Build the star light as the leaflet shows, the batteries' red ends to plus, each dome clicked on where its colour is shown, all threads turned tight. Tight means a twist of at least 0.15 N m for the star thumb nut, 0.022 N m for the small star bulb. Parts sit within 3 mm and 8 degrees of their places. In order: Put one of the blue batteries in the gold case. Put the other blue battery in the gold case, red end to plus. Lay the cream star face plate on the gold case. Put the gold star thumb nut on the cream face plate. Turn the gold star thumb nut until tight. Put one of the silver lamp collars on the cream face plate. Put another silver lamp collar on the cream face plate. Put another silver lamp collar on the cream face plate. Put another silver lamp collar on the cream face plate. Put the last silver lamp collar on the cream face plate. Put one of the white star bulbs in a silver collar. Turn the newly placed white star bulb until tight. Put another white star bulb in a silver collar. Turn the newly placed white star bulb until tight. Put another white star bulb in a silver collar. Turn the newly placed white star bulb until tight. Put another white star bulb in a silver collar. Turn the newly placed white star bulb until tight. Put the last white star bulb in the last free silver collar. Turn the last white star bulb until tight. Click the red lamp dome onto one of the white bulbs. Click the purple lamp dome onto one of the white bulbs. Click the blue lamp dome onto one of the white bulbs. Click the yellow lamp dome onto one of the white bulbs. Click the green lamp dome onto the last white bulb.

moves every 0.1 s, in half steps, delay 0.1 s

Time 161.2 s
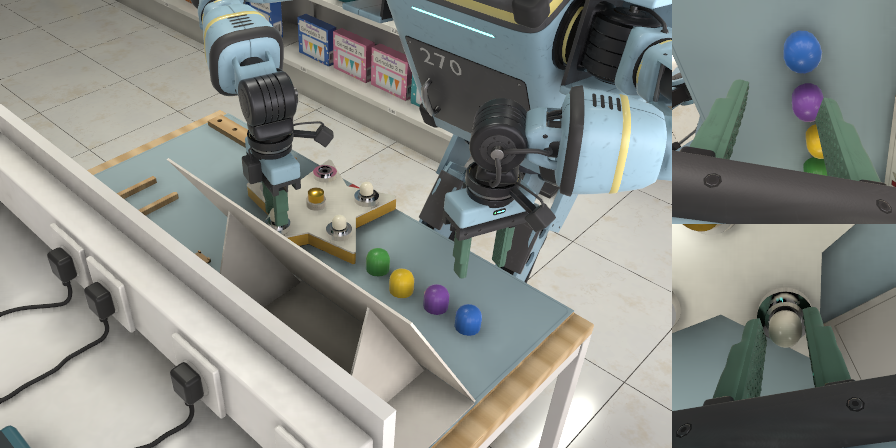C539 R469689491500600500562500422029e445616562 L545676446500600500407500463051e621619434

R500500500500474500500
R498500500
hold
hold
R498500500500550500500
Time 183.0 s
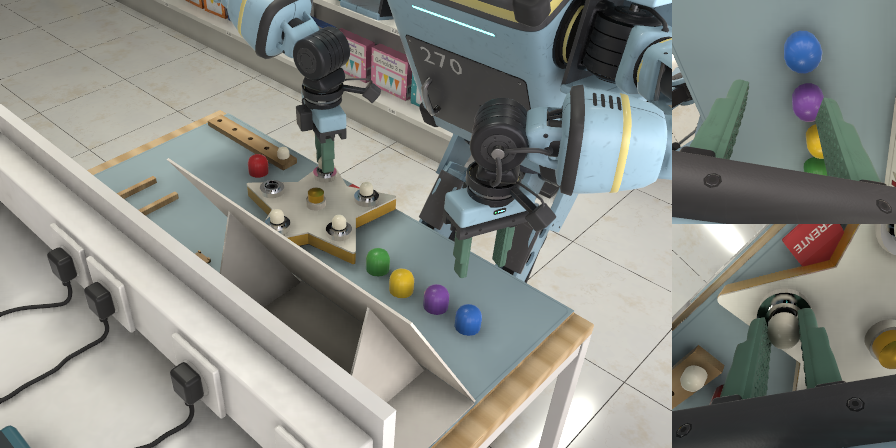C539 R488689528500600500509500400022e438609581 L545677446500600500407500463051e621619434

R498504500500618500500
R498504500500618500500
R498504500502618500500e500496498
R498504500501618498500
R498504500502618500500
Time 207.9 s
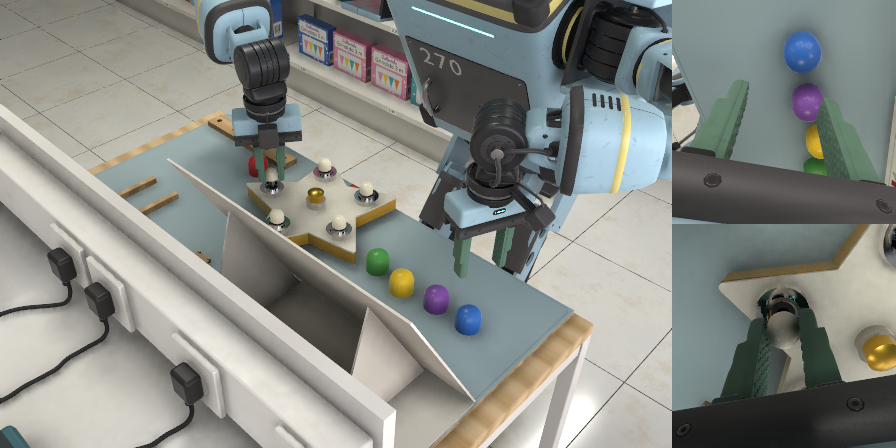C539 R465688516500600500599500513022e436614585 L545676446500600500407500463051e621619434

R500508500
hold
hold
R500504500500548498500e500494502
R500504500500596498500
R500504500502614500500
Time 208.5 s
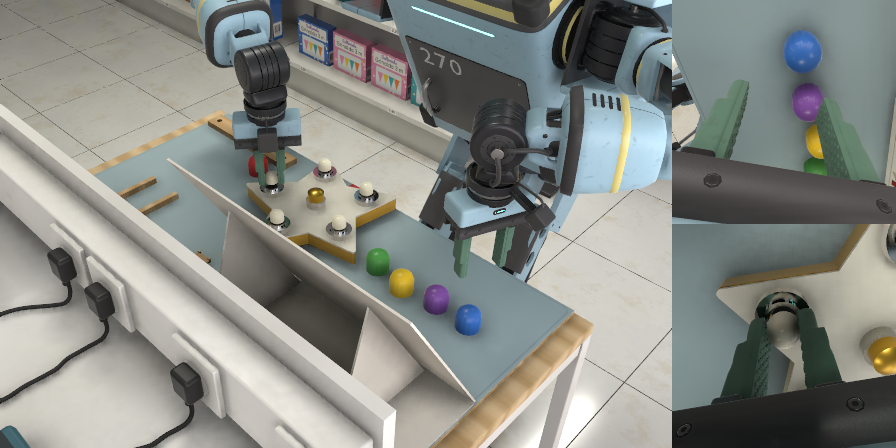C539 R465689517500600500600500499022e436614585 L545676446500600500407500463051e621618434

R500504500501616498500e501494498
R500504500500618498500
R500504500500616498500
R500504500501616498500
R500504500501616498500e501494498
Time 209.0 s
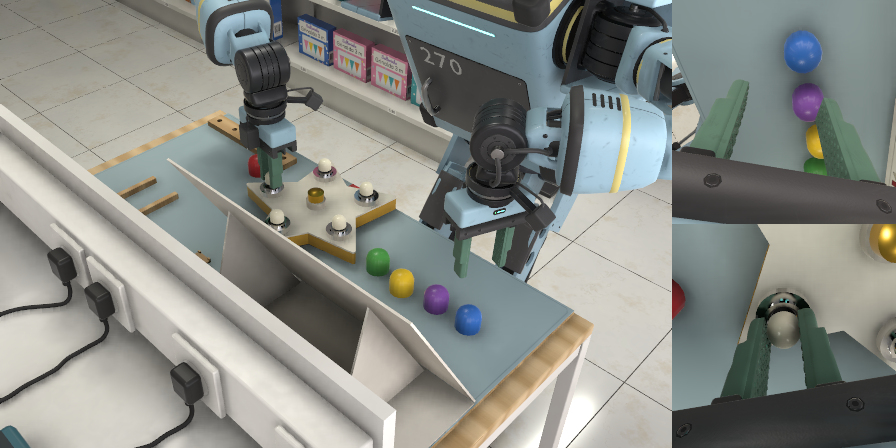C539 R465689517500600500547500412022e436613585 L545676446500600500407500463051e621618434

R500504500501618498500
R500504500502618500500
R500504500502618500500e501494498
R500504502500616500500
R500504502500618500500e500492502
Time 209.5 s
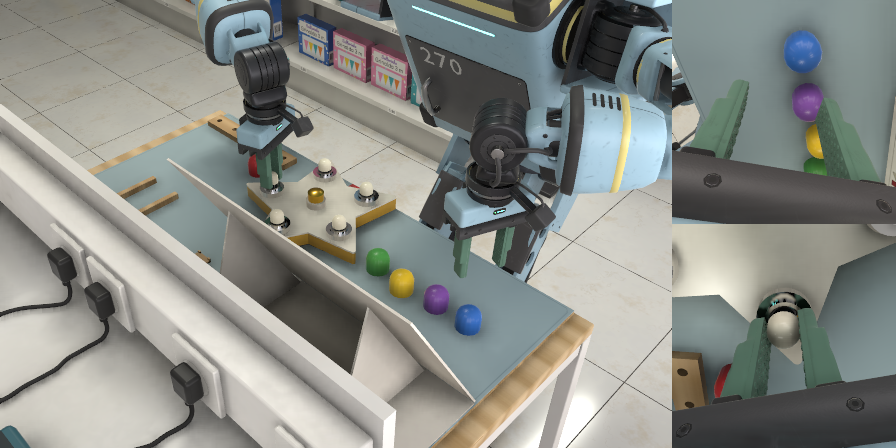C539 R465689517500600500436500423022e437611585 L545676446500600500407500463051e621618434

R500504502501618498500
R500504502501616498500e503494495
R500504502501618498500
R500504502502616500500e503490495
R500504502502618500500
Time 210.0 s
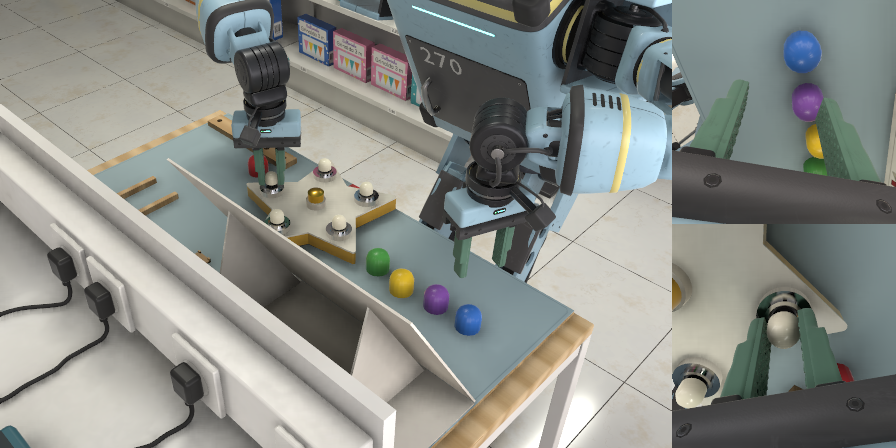C539 R465689517500600500402500521022e437609584 L545676446500600500407500463051e621618434

R500504502501618498500
R502504501501616498500e501492496
R502504500501618498500
R502504500501618498500e506488492
R502504500501616498500
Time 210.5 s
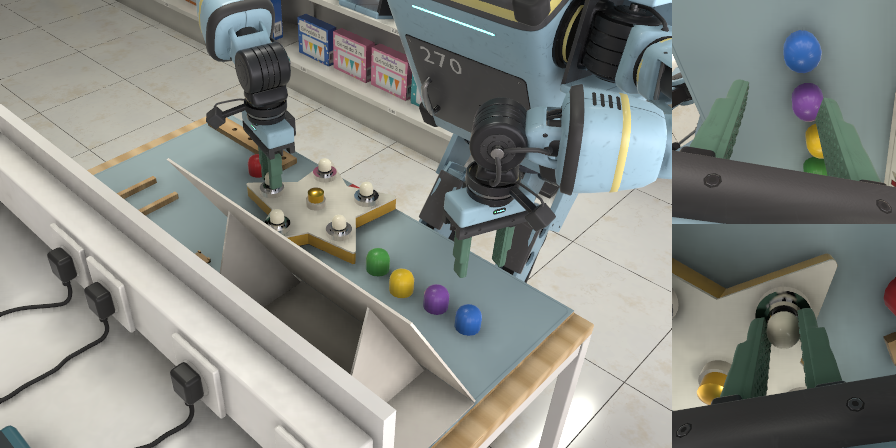C539 R465689517500600500462500593022e438607584 L545676446500600500407500463051e621618434

R502504500502616500500
R500504500501616498500e505488495
R500504500501610498500
R502504500502570500500
R500504500502518500510
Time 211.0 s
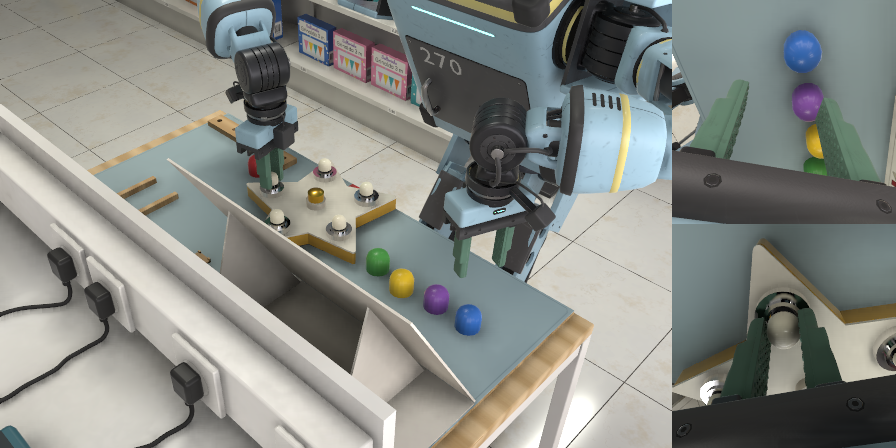C539 R465689517500600500563500578022e439604582 L545676446500600500407500463051e621618434

R500502500500454498507
R500500500500406500500
R498496500498386500500e496508507
R500498502498380500500
R500500500498380500500
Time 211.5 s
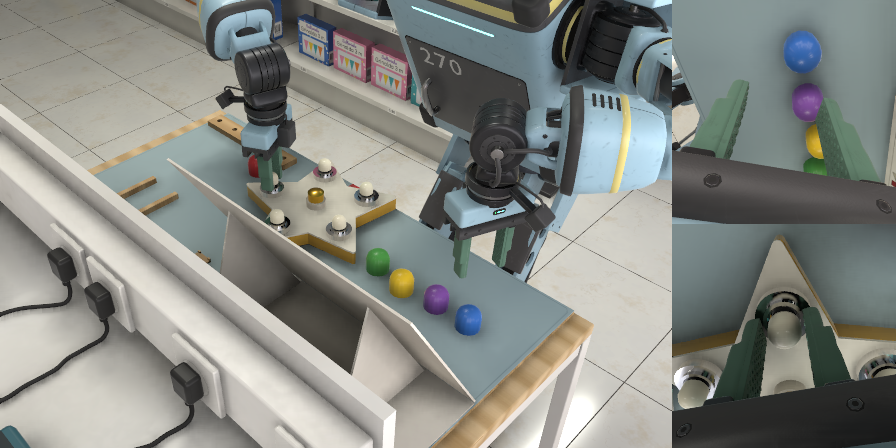C539 R465689517500600500521500598029e438606583 L545676446500600500407500463051e621618434

R500500500500380502500e498508500
R500500500500382502500
R500500500498380500500
R500500500498380500500e496508507
R500500500498382500500
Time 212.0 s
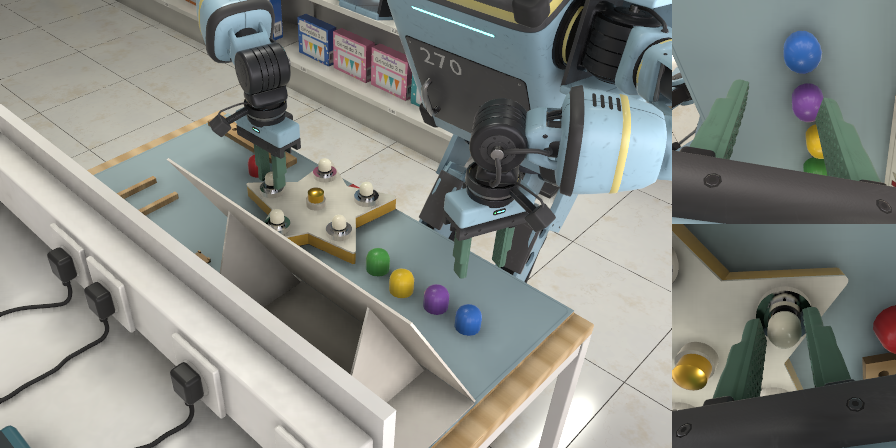C539 R465689517500600500421500562029e437609584 L545676446500600500407500463051e621619434

R500500500500382500500
R500500500500380500500e500506498
R500500500498380500500
R500500500498382500500
R500500500498382500500e499506502
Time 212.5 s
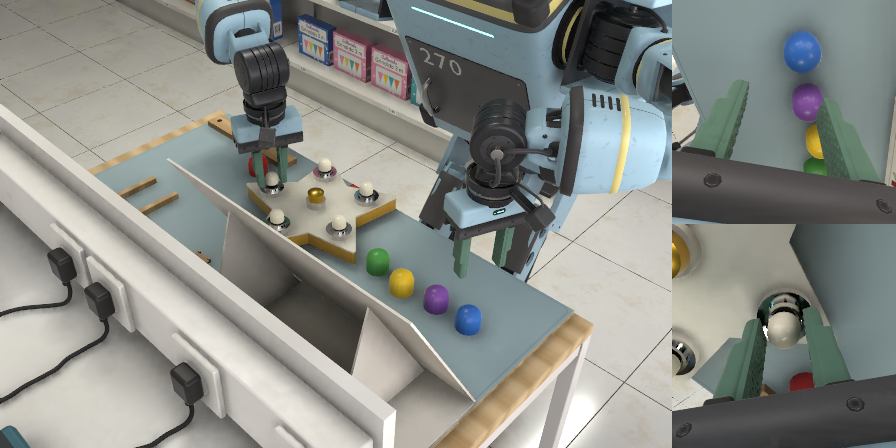C539 R465689517500600500410500457029e437611584 L545677446500600500407500463051e621619434

R500500500499380502500
R500500500499380502500
R500502500500382500500e500506498
R500500500500380500500
R500500500500382500500
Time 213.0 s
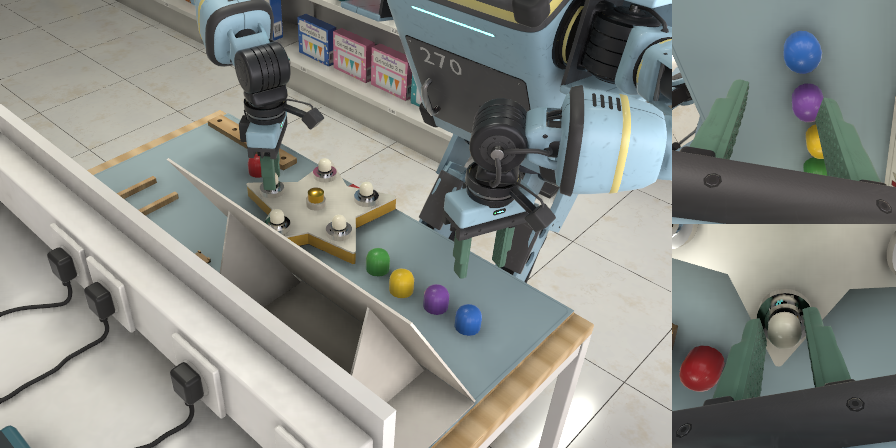C539 R465689517500600500499500400029e436613585 L545677446500600500407500463051e621619434

R500500500498382500500e500504500
R500502500498390500489
R500500500500430500500
R500502500500474500500
hold
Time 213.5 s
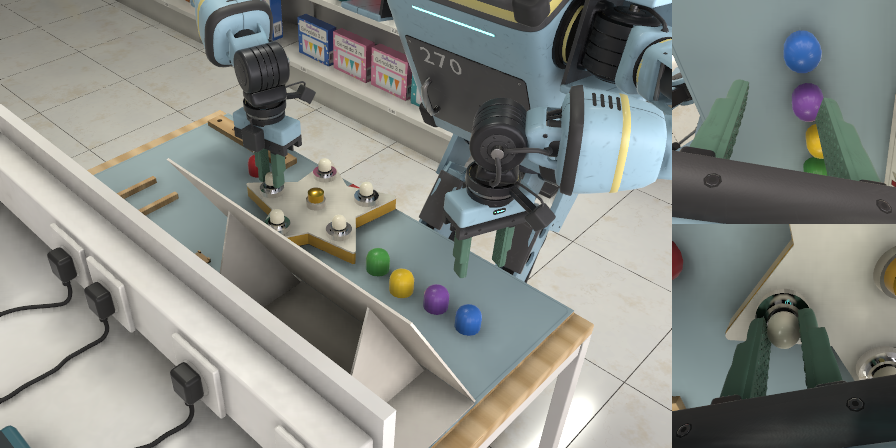C539 R465689517500600500582500443022e436614585 L545677446500600500407500463051e621618434

hold
hold
R500502500500550500500
R500502500502600500500e501492498
R500502500502620500500
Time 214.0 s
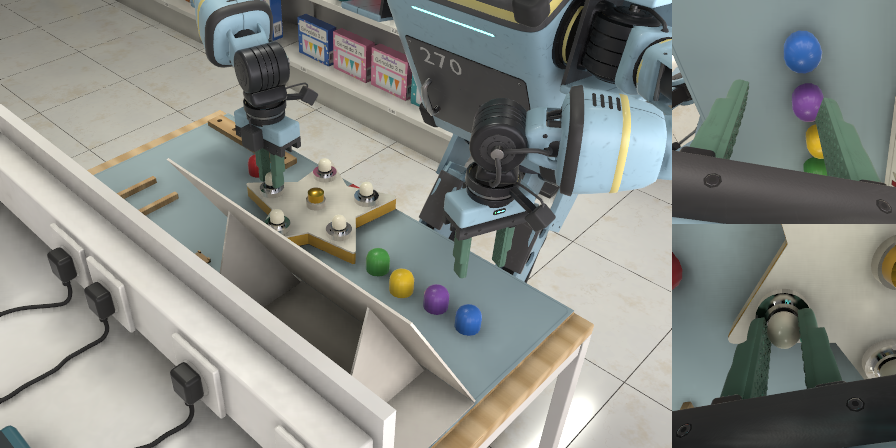C539 R465689517500600500566500425022e436614585 L545676446500600500407500463051e621618434

R500502500502620500500
R500502500502620500500e501494498
R500502500501620498500
R500502500502620500500e503490495
R500502500502618500500
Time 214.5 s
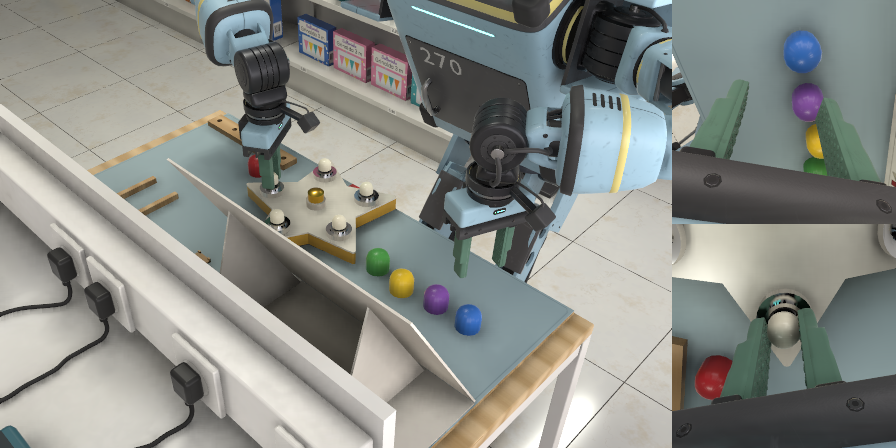C539 R465689517500600500461500408022e436612585 L545676446500600500407500463051e621618434

R500502500502618500500
R500502500500620500500e500492502
R500502500500620500500
R500502500501620498500e503492495
R500502500501620498500
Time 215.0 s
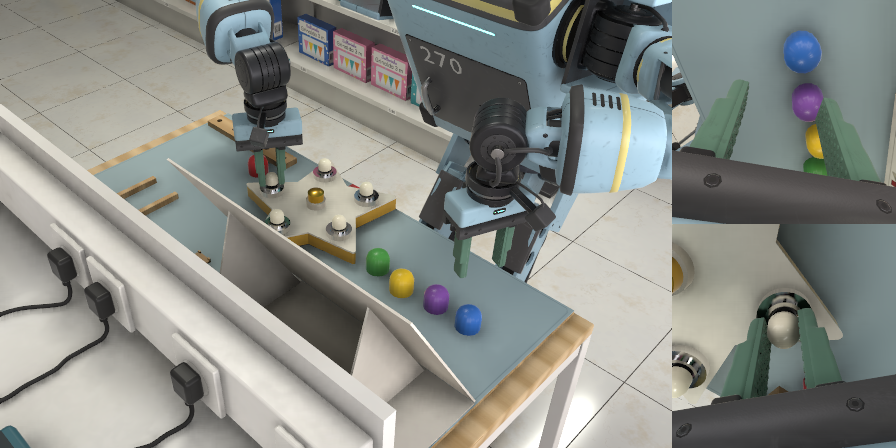C539 R465689517500600500400500506022e437610584 L545677446500600500407500463051e621618434

R500502500502618500500
R500502500502620500500e501490498
R500502500501620498500
R500502500502620500500e504486499
R500502500502620500500
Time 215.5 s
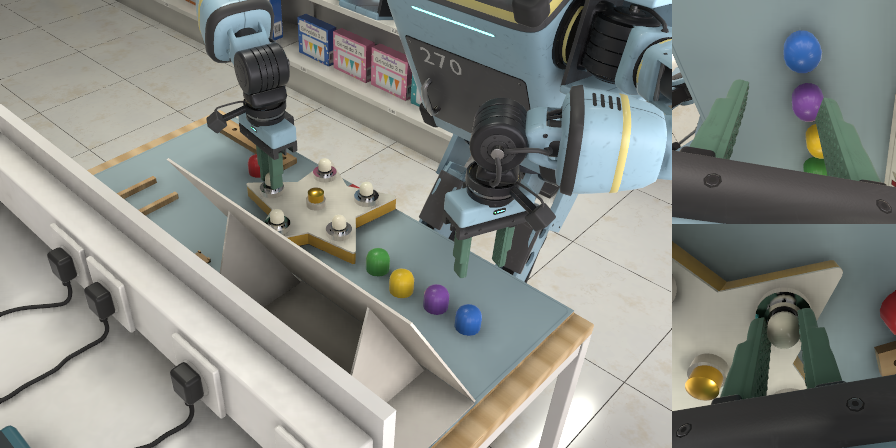C539 R465689517500600500461500592022e438607583 L545676446500600500407500463051e621619434

R500502500500618500500
R500502500502620500500e503488497
R500502500501620498500
R500502500502612500500
R500502500502570500500
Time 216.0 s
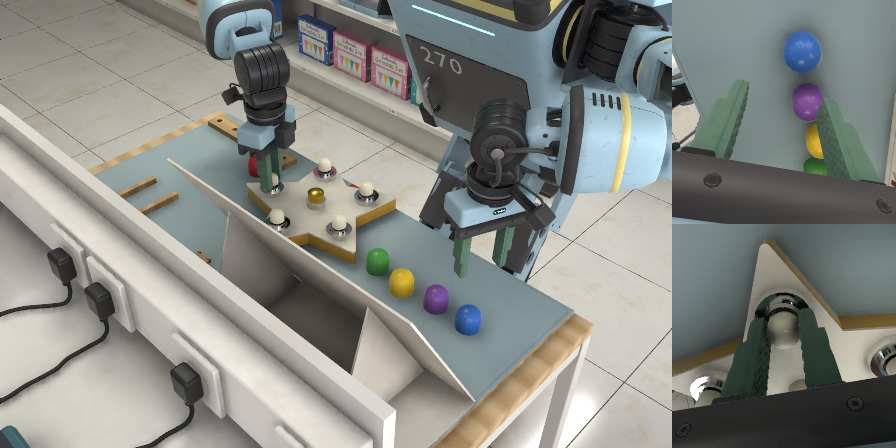C539 R465689517500600500556500583022e438605583 L545676446500600500407500463051e621618434

R500502500500518500510
R500500500500454500507e499502502
R500500500500406500500
R500500500500384500500e497510503
R500500500498380500500
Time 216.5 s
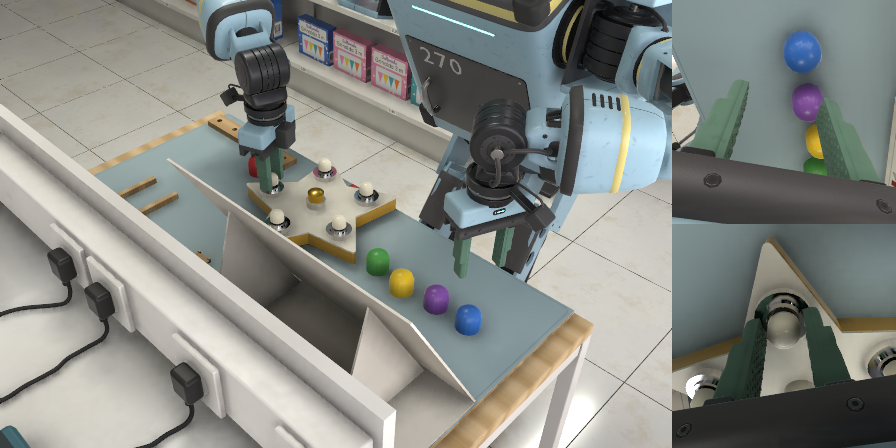C539 R465689517500600500533500594029e438605583 L545676446500600500407500463051e621618434

R500500500498380500500e497506505
R500500500498382500500
R500500500500382500500
R500500500500380502500
R500500498498380500500e498508500
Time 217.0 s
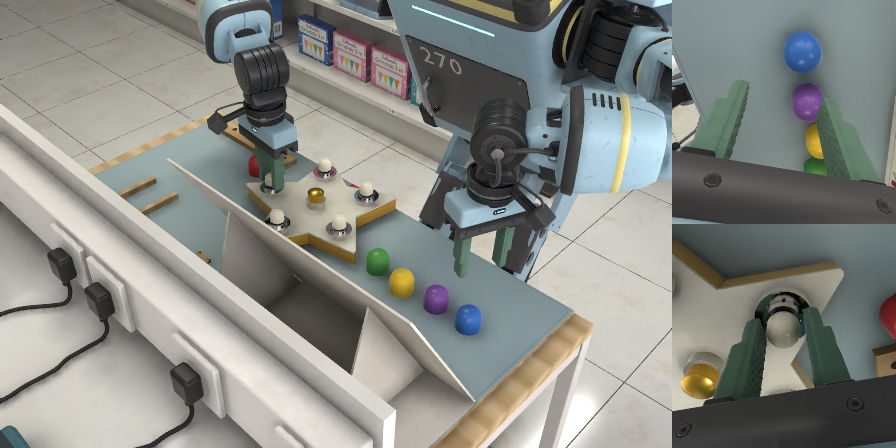C539 R465689517500600501430500572029e437608584 L545676446500600500407500463051e621618434

R500500500498380500500
R500498500498380500500e499504502
R500500500498380500500
R500500500498382500500
R500500500498382500500e499504502
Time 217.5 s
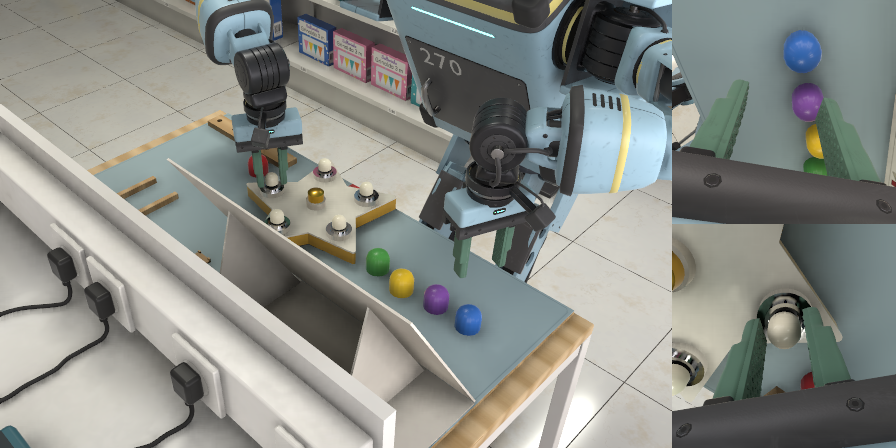C539 R465689517500600500409500458029e437611585 L545676446500600500407500463051e621619434

R500500500499380502500
R500500500500380502500
R500502502500380500500e500508498
R500500500498382500500
R500500500498380500500
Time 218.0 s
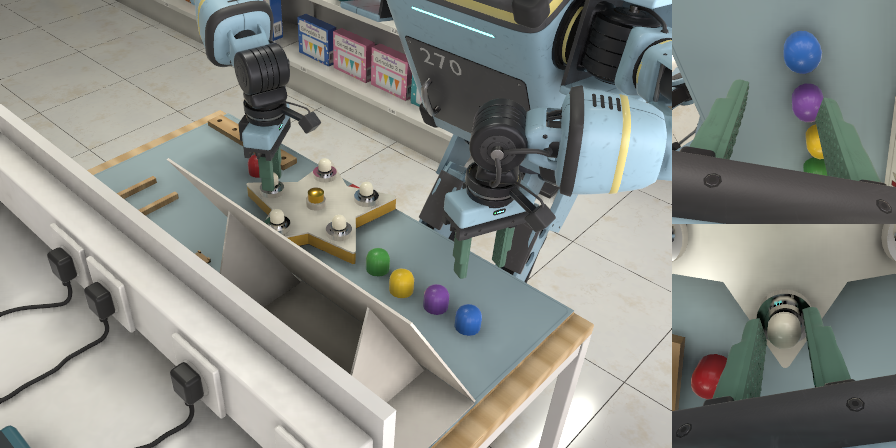C539 R465689517500600500497500400029e436613585 L545677446500600500407500463051e621619434

R500500500500380500500e499504502
R500500500500382500500
R500500500499390502489
R498502500499430502500
R500500500500474500500
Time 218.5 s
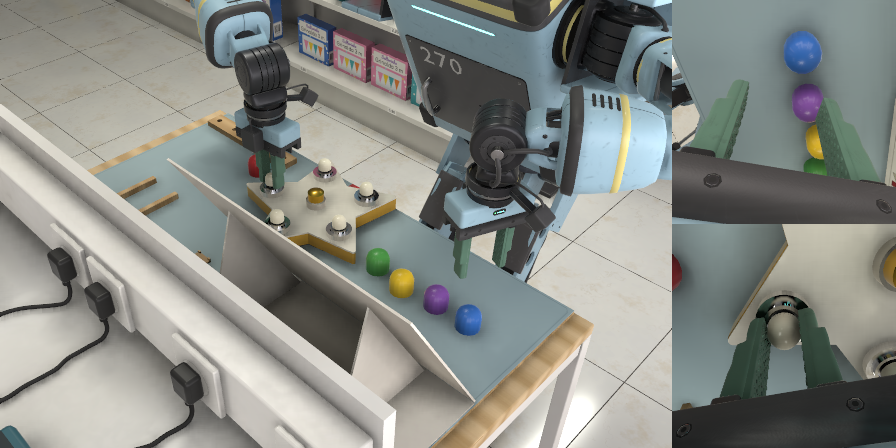C539 R465689517500600500579500438022e436614585 L545677446500600500407500463051e621618434

hold
hold
hold
R500500500500550500500e503490495
R500500500502598500500
R500500500502616500500
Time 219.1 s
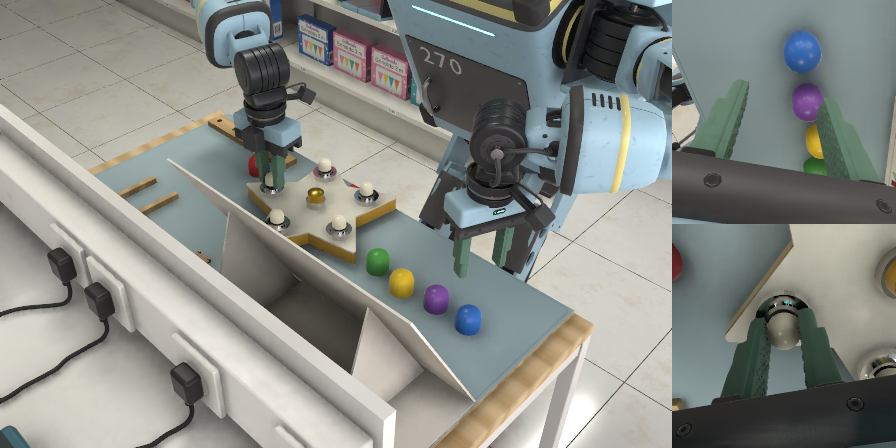C539 R465689517500600500565500424022e436613585 L545677446500600500407500463051e621619434

R500500500502618500500e501494498
R498500500500620500500
R498500500502620500500
R498500500501620498500e502490500
R500500500502618500500
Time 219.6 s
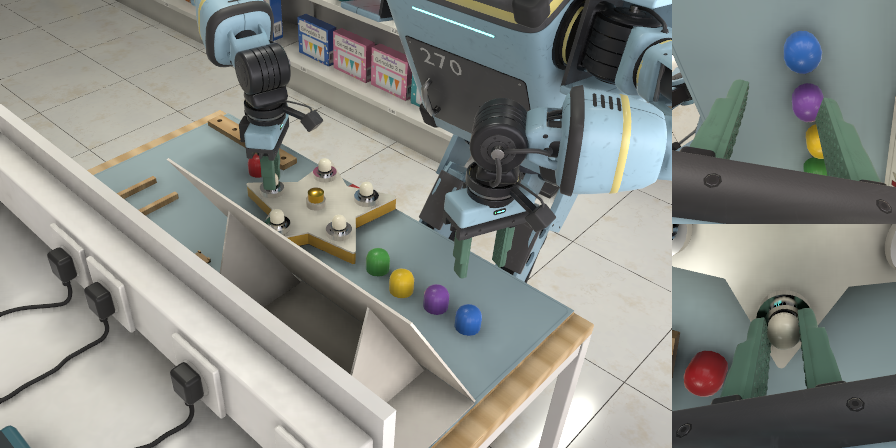C539 R465689517500600500461500408022e436612585 L545676446500600500407500463051e621618434

R500500500502620500500
R500500500502620500500e501494498
R500500502502620500500
R500500502502618500500e503490495
R500500502501618498500
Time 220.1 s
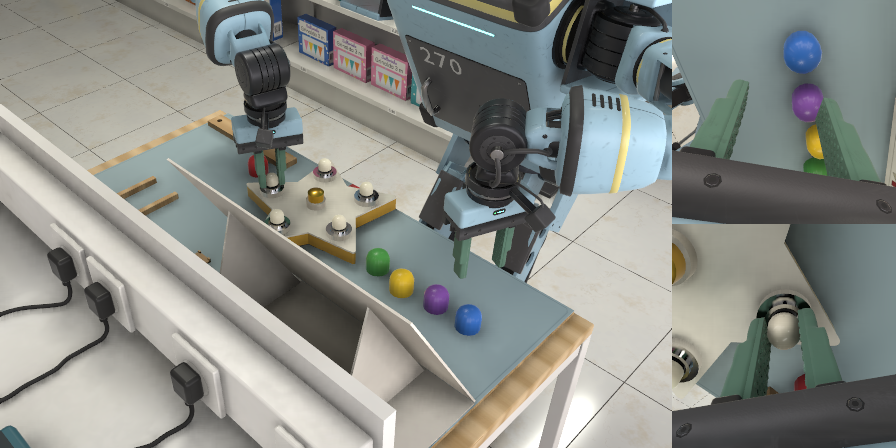C539 R465690517500600500400500495022e437610584 L545677446500600500407500463051e621619434

R500500502501618498500
R500500502501620498500e503490497
R500500502502618500500
R500500500502618500500
R500500500501620498500e501492498
